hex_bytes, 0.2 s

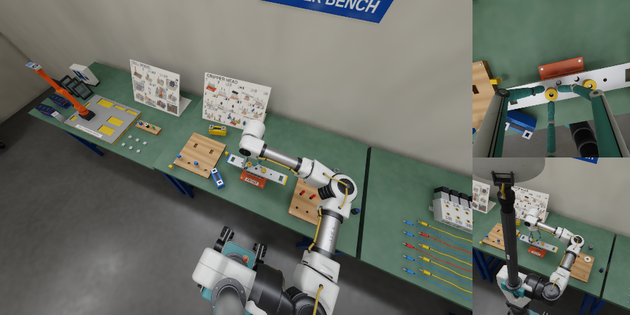R 67 854 412, 0 100 0, 40 0 -92, 33, tips 0 -23 199, 20 11 199, -20 11 199. Base. Camera 973, 0 88 47, 100 0 0

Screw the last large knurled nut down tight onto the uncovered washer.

80D8018017EA7F83DED788008348007CE7E77FF8357E7801800800800
